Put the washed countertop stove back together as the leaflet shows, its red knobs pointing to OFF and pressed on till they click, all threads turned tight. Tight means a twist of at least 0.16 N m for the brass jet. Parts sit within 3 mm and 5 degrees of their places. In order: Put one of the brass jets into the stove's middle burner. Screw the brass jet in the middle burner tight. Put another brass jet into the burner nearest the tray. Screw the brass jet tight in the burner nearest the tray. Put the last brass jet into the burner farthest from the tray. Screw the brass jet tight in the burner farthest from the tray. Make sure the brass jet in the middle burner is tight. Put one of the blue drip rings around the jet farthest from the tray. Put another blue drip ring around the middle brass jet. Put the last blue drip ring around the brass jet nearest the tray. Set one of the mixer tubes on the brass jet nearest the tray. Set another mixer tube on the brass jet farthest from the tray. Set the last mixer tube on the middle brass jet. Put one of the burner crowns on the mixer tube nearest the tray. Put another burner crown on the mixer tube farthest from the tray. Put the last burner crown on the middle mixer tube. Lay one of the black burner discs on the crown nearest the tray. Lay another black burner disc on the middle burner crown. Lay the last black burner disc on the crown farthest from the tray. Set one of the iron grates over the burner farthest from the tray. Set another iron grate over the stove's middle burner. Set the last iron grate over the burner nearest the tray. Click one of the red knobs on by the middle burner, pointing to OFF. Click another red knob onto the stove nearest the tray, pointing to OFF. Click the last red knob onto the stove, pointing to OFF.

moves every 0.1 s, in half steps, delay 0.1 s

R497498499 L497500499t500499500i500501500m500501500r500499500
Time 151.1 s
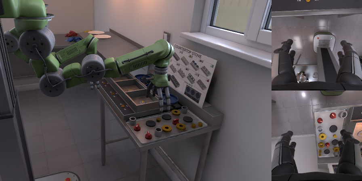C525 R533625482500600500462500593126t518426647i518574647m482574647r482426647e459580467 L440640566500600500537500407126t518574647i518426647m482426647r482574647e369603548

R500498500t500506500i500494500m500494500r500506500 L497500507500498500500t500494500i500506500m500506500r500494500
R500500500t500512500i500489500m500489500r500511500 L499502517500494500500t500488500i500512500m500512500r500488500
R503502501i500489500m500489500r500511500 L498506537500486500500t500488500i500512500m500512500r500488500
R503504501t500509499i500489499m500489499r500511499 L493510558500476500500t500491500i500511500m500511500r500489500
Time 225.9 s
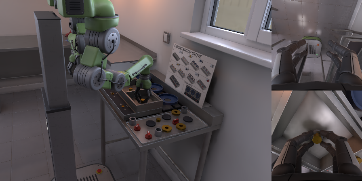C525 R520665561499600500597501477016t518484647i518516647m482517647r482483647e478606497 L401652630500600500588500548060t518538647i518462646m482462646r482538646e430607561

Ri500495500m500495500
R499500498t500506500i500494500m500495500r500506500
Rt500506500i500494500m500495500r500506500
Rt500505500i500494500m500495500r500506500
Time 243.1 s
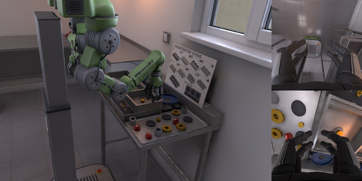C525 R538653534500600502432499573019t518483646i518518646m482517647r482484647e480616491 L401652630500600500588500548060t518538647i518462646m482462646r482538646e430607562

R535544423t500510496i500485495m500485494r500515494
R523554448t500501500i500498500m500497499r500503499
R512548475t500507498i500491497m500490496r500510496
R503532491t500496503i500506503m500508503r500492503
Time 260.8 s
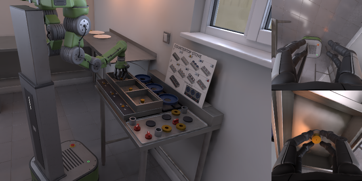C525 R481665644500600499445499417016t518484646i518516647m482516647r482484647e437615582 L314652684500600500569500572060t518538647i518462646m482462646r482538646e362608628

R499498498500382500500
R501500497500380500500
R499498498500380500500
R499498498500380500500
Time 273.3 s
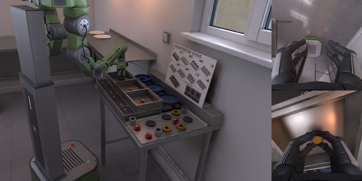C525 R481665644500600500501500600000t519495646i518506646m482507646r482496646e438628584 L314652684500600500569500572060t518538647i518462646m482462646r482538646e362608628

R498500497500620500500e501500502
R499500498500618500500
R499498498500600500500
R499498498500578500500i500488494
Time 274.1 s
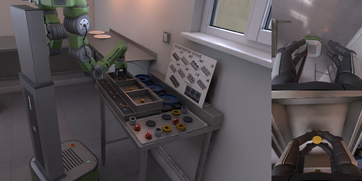C525 R481665644500600500590500543001t518490646i518508645m482509645r482493645e438629585 L314652684500600500569500572060t518538647i518462646m482462646r482538646e362607627

Ri500518501m500514501r500485501
R499500498i500507501m500507501r500493501
Ri500501500m500502500r500498500
R499500498500496500500
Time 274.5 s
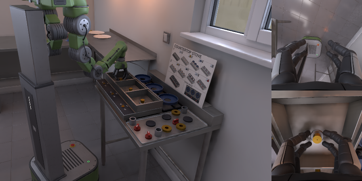C525 R481665644500600500590500543034t518476647i518526647m482525647r482476647e438629585 L314652684500600500569500572060t518538647i518462646m482462646r482538646e362607627

R499498498500472500500
R499498498500442500500
R499498498500410500500
R499500498500390500500
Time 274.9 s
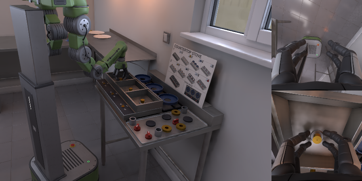C525 R481665644500600500575500566033t518476647i518525646m482524647r482476646e438628585 L314652684500600500569500572060t518538647i518462646m482462646r482538646e362607627

R499498498500382500500
R499500496500380500500
R501498497500378500500
R499498498500378500500
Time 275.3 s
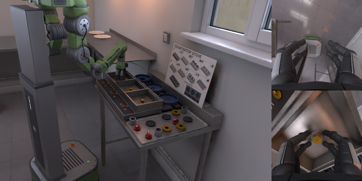C525 R481665644500600500500500600033t518476647i518525646m482524647r482476646e438626584 L314652684500600500569500572060t518538647i518462646m482462646r482538646e362607627

R499498498501380502500
R499500498501380502500
R499500498502378499500
R499498498502378499500
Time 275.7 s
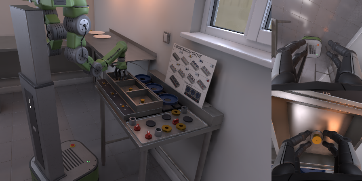C525 R481665644499600500424499565033t518476647i518525646m482524647r482476646e437623584 L314652684500600500569500572060t518538647i518462646m482462646r482538646e362607627

R499498498500378500500
R499498498500380500500
R499498498500380500500
R498500497502378499500
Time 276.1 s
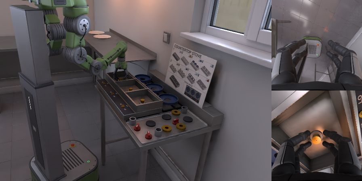C525 R481665644499600499404499473033t518476647i518525646m482524647r482476646e437620583 L314652684500600500569500572060t518538647i518462646m482462646r482538646e362607627

R494500494502378499500
R490498492500380500500
R487498492500380500500
R489498491500378500500
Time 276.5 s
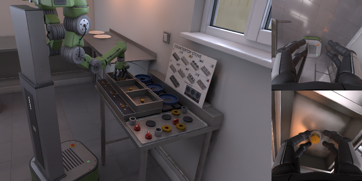C525 R480665643500600499449499414033t518476647i518525646m482524647r482476646e436617581 L314652684500600500569500572060t518538647i518462646m482462646r482538646e362607627

R488498489502378499500
R487498492502382499500
R490500492500398500500
R495500496500422500500
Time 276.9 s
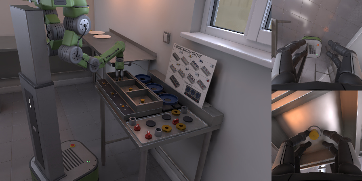C525 R477665641500600500531500405034t519475647i518525646m482524647r482476646e434614579 L314652684500600500569500572060t518538647i518462646m482462646r482538646e362607627

R499500498500456500500
R500498500500482500500
hold
hold
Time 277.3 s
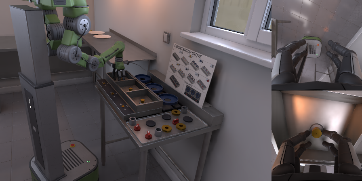C525 R477665641500600500557500418034t518475647i518525646m482524647r482476646e433613579 L314652684500600500569500572060t518538647i518462646m482462646r482538646e362607627

Rt500503500i500498500m500497500r500503500
R501500497t500505500i500496500m500495500r500505500
Rt500505500i500496500
Rt500505500i500496500m500495500r500505500
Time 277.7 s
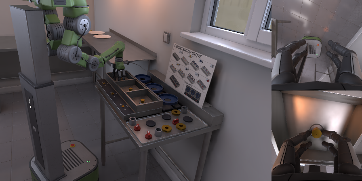C525 R477665641500600500557500418027t519479647i518522646m482521647r482479646e434613579 L314652684500600500569500572060t518538647i518462646m482462646r482538646e362607627

Rt500505500i500496500m500495500r500505500
Rt500500499i500496500m500495500r500505500
Rt500499499i500495500m500495500r500505500
Ri500501500m500495500r500505500
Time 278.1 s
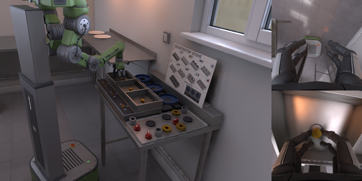C525 R477665641500600500557500418024t519480647i518520647m482515647r482485647e434613579 L314652684500600500569500572060t518538647i518462646m482462646r482538646e362607627

Ri500501500m500495500r500505500
Rm500495500r500505500
Rm500495500r500505500
Rm500495500r500505500
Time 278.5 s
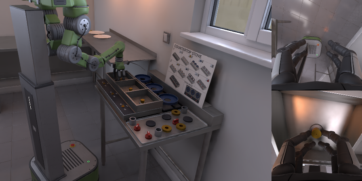C525 R477665641500600500556500417025t519479646i518520647m482510647r482490647e434613579 L314652684500600500569500572060t518538647i518462646m482462646r482538646e362607627

Rt500499500m500495500r500505500
Rt500505499i500491498m500493497r500507497
Rt500517494i500474489m500477487r500523487
Rt500528487i500461478m500464474r500535474
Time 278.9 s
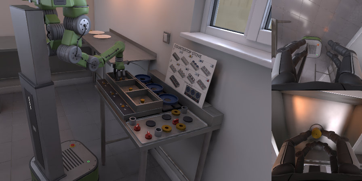C525 R477665641500600500556500417020t518481646i518517646m482505646r482495646e434613579 L314652684500600500569500572060t518538647i518462646m482462646r482538646e362607627

Rt500530484i500458473m500462470r500538470
Rt500530484i500459474m500462471r500538471
hold
hold
R499498498500504500500
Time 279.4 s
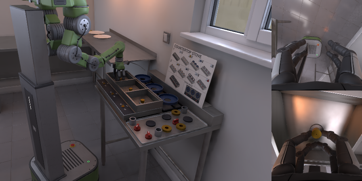C525 R477665641500600500557500418019t518482646i518517646m482505645r482495645e434613579 L314652684500600500569500572060t518538647i518462646m482462646r482538646e362607627

R498498501500520500500
R496498505500540500500
R496498508500560500500
R496498508502572499500
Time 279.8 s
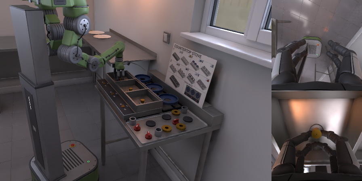C525 R477665642500600499534499406019t518483646i518517646m482505645r482495645e434614580 L314652684500600500569500572060t518538647i518462646m482462646r482538646e362607627

R497498509502576499500
R499498510500576500500
R501498509500576500500
R501498509500576500500
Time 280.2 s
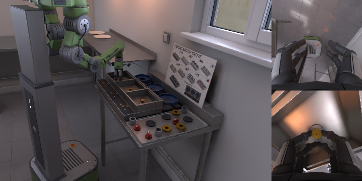C525 R477665645500600500473500404019t518482646i518517646m482505645r482495645e435616582 L314652684500600500569500572060t518538647i518462646m482462646r482538646e362607627

R504498509500576500500
R506498508500576500500
R507498507500576500500
R509498506500576500500
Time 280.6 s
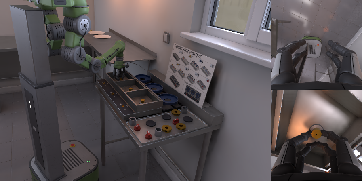C525 R478666647499600500432499427019t518483646i518517646m482505645r482495645e437618584 L314652684500600500569500572060t518538647i518462646m482462646r482538646e362607627

R508498504500576500500
R509498503499576498500
R508498502499570498500
R507498500500562500500
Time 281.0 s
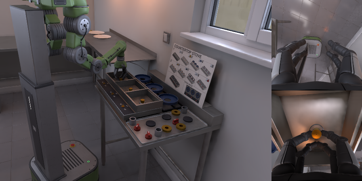C525 R480666648500600499404499472019t518482646i518517646m482505645r482495645e438620586 L314652684500600500569500572060t518538647i518462646m482462646r482538646e362607627

R509498499502556499500
R508498497500554500500
R508498497500550500500
R506498498500546500500
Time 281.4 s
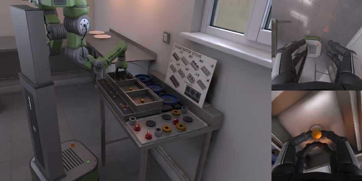C525 R481666648499600500401499510019t518483645i518517646m482505645r482495645e439621587 L314652684500600500569500572060t518538647i518462646m482462646r482538646e362607627

R505498497500544500500
R507498496500544500500
R507498496500544500500
R504498495500544500500
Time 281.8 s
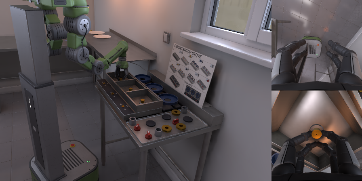C525 R483666648499600500409499541019t518483645i518517646m482505645r482495645e440622587 L314652684500600500569500572060t518538647i518462646m482462646r482538646e362607627

R504498495500534500500
R502498496500522500500
R497498499500490500500
hold
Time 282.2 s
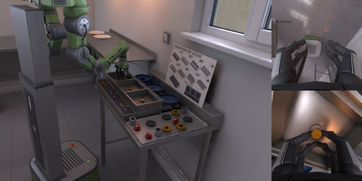C525 R483666648499600500414499552019t517483645i518517646m482505645r482495645e440623587 L314652684500600500569500572060t518538647i518462646m482462646r482538646e362607627

hold
hold
hold
R501498497500516500500
R504498495500530500500
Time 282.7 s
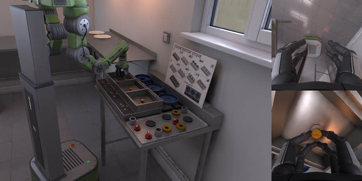C525 R483666648499600500413499549019t518482646i518517646m482505645r482495645e440623587 L314652684500600500569500572060t518538647i518462646m482462646r482538646e362607627

R504498495500536500500
R504498495500538500500
R504498495500540500500
R503498493500536500500
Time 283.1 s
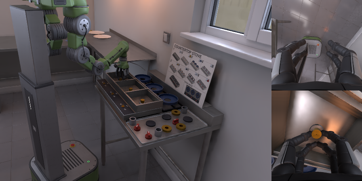C525 R484666647499600500428499569019t517482646i518517646m482505645r482495645e441623587 L314652684500600500569500572060t518538647i518462646m482462646r482538646e362607627

R501498494500524500500i499458475
Ri499458475
Ri499459475
Ri498459475
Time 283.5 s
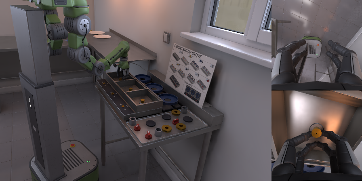C525 R485666647499600500438499578018t517483645i518517646m482505645r482495645e441624587 L314652684500600500569500572060t518538647i518462646m482462646r482538646e362607628

R494500494500502500500i498459475
R496500493500512500500i498459475
R497500492500522500500i498459475
R497500492498528501500i498459475
